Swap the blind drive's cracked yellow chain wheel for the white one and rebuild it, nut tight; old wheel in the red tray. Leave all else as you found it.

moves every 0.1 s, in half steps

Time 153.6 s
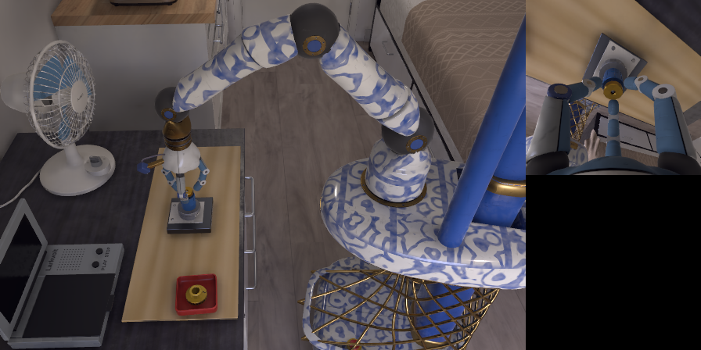C543 R451700450500600500487500599039t500472647i523513647m477514647e520594447

R500500500502378499500
R500498500500380500500
R500498500500380500500
R501500502500380500500
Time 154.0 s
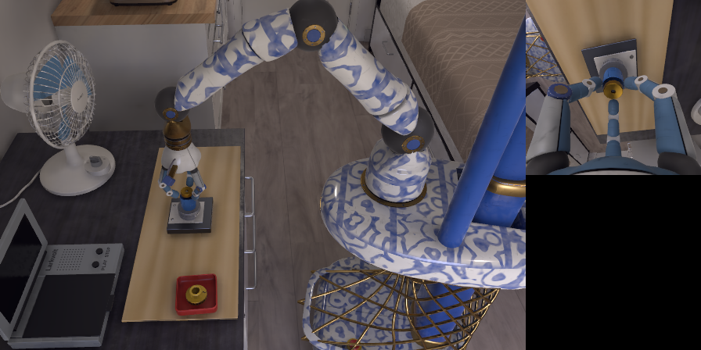C543 R451699450500600500416500554039t500472647i523513647m477514647e520594453

R500500500500380500500
R500500500500380500500
R500500500501378502500
R500500500501378502500
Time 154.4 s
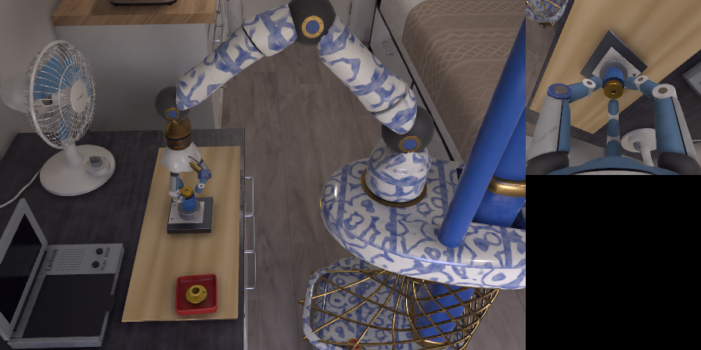C543 R451700450500600500405500470039t500472647i523513647m477514647e520595460

R500500500502380499500
R501500502502380499500
R500498500500380500500
R502498499500380500500e498510539
